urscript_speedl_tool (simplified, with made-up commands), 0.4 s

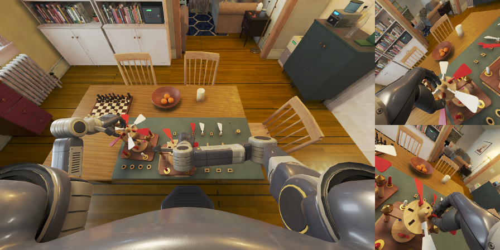R -26 606 253, -6 100 7, 13 -6 99, 1, tips 15 38 124, 24 53 126, 6 55 125, -10 43 56, -22 42 51. L -340 553 312, 0 100 0, -18 0 -98, 36, tips 15 -21 125, 24 -72 126, 6 -72 125, -10 -40 66, -21 -39 60. Base. Head 0 58. Camera 871, 0 85 53, 100 0 0

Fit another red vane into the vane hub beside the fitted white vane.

right: speedl(in_tool([-0.001, 0.002, 0.004, 0.04, 0.03, -0.05]), a=5)
right: rq_move(255)
right: set_thumb([0.003, 0.033, -0.023])
right: set_index([-0.005, -0.018, -0.010])
right: set_middle([-0.002, -0.019, -0.011])
right: set_ring([0.000, 0.000, 0.000])
right: set_little([0.000, 0.000, 0.000])
left: speedl(in_tool([0.000, 0.000, 0.000, 0.00, 0.00, 0.00]), a=5)
left: rq_move(159)
left: set_thumb([0.000, 0.000, 0.000])
left: set_index([0.000, 0.000, 0.000])
left: set_middle([0.000, 0.000, 0.000])
left: set_ring([0.000, 0.000, 0.000])
left: set_little([0.000, 0.000, 0.000])
set_base([0.000, 0.000, 0.000])
set_head([0.00, 0.00])
